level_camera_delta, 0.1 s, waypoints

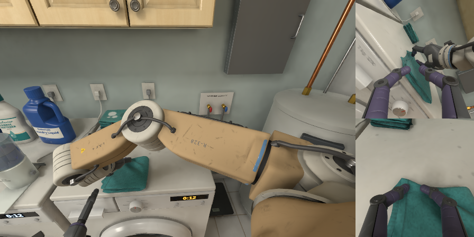R -246 476 432, -6 66 75, 100 -1 9, 20, tips 0 -18 146, 0 18 147. L -266 450 255, -7 7 99, 46 -88 10, 15, tips 0 16 146, 0 -16 146. Base. Head -45 31. Camera 499, 0 52 85, 100 0 0

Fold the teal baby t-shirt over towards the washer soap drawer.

R500487500500500500501t500500500i500500501 L512495500496506517502t500502500i500499500 B500500500 E501500
